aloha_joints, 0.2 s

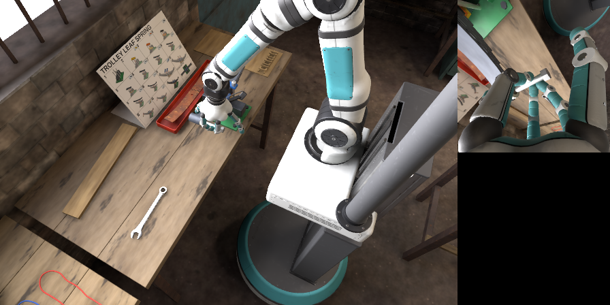R joints -2 11 136 0 29 -88, 435 12 1045, 6 0 -100, 0 100 0, 8, tips 0 -13 146, 89 -29 145, 7 10 146, -7 9 146, -89 -29 145. Torso joints 811. Base. Camera 94 580 1923, 24 -47 -85, -89 -45 0
[-0.031, 0.200, 2.374, -0.005, 0.504, -1.532, 0.05, 0.000, -0.013, 0.146, 0.089, -0.029, 0.145, 0.007, 0.010, 0.146, -0.007, 0.009, 0.146, -0.089, -0.029, 0.145, 0.811, 0.000, 0.000, 0.000]

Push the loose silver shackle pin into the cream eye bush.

[-0.032, 0.210, 2.359, -0.005, 0.508, -1.531, 0.00, 0.000, 0.000, 0.138, 0.089, -0.029, 0.145, 0.002, 0.000, 0.140, -0.002, -0.002, 0.139, -0.090, -0.029, 0.145, 0.812, 0.000, 0.000, 0.000]
